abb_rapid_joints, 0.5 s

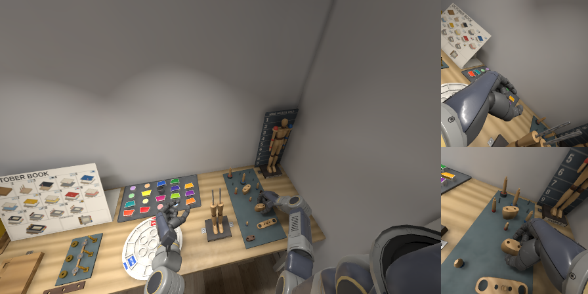R joints 11 11 26 64 37 -55 -43, 478 -304 833, 3 34 -94, 100 -8 0, 26, tips 16 19 124, 15 75 125, 6 43 74, -10 40 66, -22 39 60. L joints 10 -29 -33 111 -72 -22 138, 429 49 1077, 72 -61 -34, -65 -76 0, 17, tips 15 -24 124, 15 -69 126, 6 -43 75, -10 -40 66, -22 -39 60. Torso joints 768. Base. Camera 113 -19 1634, 71 -16 -69, -21 -98 0
T_ROB_R: MoveAbsJ [10.7,10.5,26.4,63.8,36.9,-54.5,-43.1], vmax, fine, tool0;
T_ROB_R: g_MoveTo 25.8;
T_ROB_R: Set_thumb [15.5,18.6,124.0];
T_ROB_R: Set_index [15.3,75.2,125.4];
T_ROB_R: Set_middle [6.1,43.4,74.1];
T_ROB_R: Set_ring [-10.0,39.9,66.1];
T_ROB_R: Set_little [-21.7,38.8,59.6];
T_ROB_L: MoveAbsJ [9.6,-29.4,-32.8,111.4,-72.3,-22.3,137.8], vmax, fine, tool0;
T_ROB_L: g_MoveTo 16.8;
T_ROB_L: Set_thumb [15.1,-24.4,124.3];
T_ROB_L: Set_index [15.4,-69.0,125.7];
T_ROB_L: Set_middle [6.4,-43.4,74.7];
T_ROB_L: Set_ring [-9.7,-40.5,66.3];
T_ROB_L: Set_little [-21.6,-39.0,59.8];
Set_torso [767.7];
Set_base [0.0,0.0,0.0];

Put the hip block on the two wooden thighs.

T_ROB_R: MoveAbsJ [10.6,10.5,26.3,63.8,36.9,-54.4,-43.1], vmax, fine, tool0;
T_ROB_R: g_MoveTo 18.4;
T_ROB_R: Set_thumb [15.6,23.6,124.1];
T_ROB_R: Set_index [15.3,68.9,125.4];
T_ROB_R: Set_middle [5.8,43.3,74.1];
T_ROB_R: Set_ring [-10.0,39.8,66.0];
T_ROB_R: Set_little [-21.4,38.7,59.7];
T_ROB_L: g_MoveTo 17.0;
T_ROB_L: Set_thumb [15.2,-24.4,124.3];
T_ROB_L: Set_index [15.3,-69.3,125.7];
T_ROB_L: Set_middle [6.4,-43.4,74.8];
T_ROB_L: Set_ring [-9.8,-40.5,66.4];
T_ROB_L: Set_little [-21.5,-39.0,59.9];
Set_base [-0.2,0.0,0.0];
